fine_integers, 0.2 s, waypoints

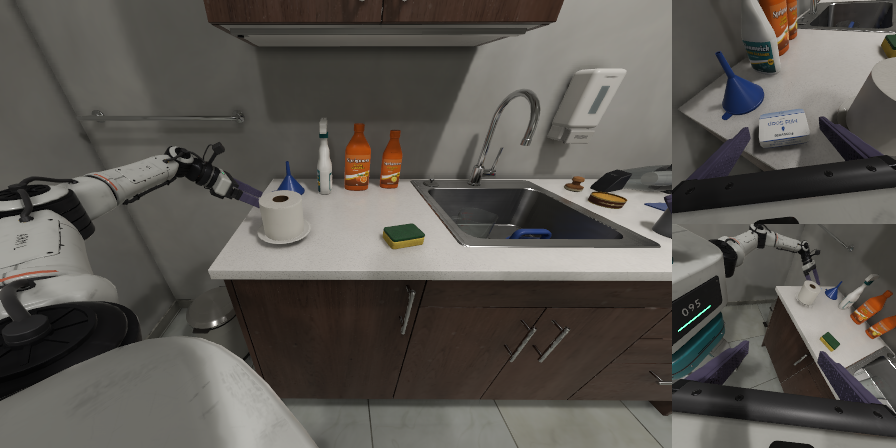R 374 -37 268, -5 76 -65, 95 24 21, 128. L 446 721 38, 77 -15 -63, -19 -98 0, 128. Camera 133 64 360, 60 61 -52, 71 -70 0
37425,-3749,26817,-14228,-20071,-8802,12800,44614,72146,3760,27509,-2628,13184,12772

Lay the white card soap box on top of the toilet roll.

37426,-3763,26816,-14228,-20069,-8802,12800,46219,71936,2491,27531,-2595,13209,12772
